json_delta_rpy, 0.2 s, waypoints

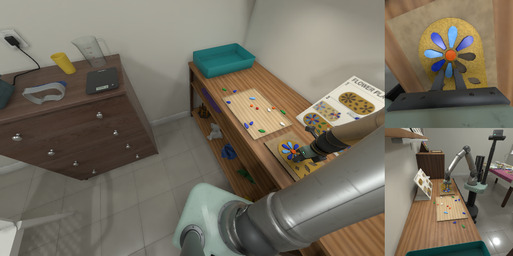R 412 -222 28, 0 0 -100, 53 -85 0, 24. Base. Camera -1 177 640, 52 21 -82, 38 -93 0

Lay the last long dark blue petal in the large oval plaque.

{"arm": {"position": {"x": 0.1, "y": 0.0, "z": 0.3}, "rotation": {"roll": 0.0, "pitch": 0.1, "yaw": 0.0}, "grip": 0.30}, "base": {"forward": -0.1, "left": 0.0, "turn_left": 0.0}}
